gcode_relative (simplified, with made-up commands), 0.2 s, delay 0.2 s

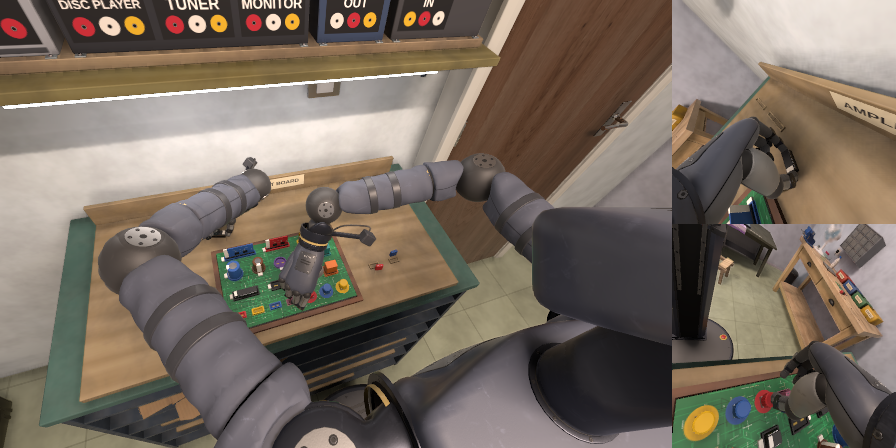R 371 139 70, 1 1 -100, -77 64 0, 14, tips 15 27 124, 15 67 125, 7 44 73, -10 41 65, -22 39 59. L 629 300 35, 1 3 -100, -27 -96 -3, 18, tips 15 -23 124, 15 -69 125, 7 -44 66, -10 -41 58, -21 -40 53. Camera 78 252 739, 55 -29 -78, -34 -93 11

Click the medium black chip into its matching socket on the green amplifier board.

T1 G91 G1 X0.4 Y-0.5 Z-10.5 A0.0 B0.0 C0.0 S13.4
T2 G91 G1 X0.0 Y0.0 Z0.0 A0.0 B0.0 C0.0 S3.2
T2 M100 (middle) 0.0 -1.0 -0.7
T2 M100 (ring) -0.4 -0.9 -1.2
